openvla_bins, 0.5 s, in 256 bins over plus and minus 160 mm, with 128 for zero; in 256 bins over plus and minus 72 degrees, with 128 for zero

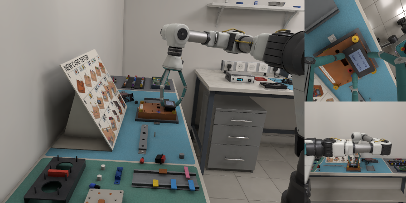R 64 3 1087, -13 96 25, 50 29 -82, 63, tips 0 -36 199, 36 21 200, -32 17 199. Base. Camera 398, 6 -95 -31

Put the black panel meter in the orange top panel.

126 133 129 131 130 123 70 128 128 128 128 128 128 127 128 128 128 128 128
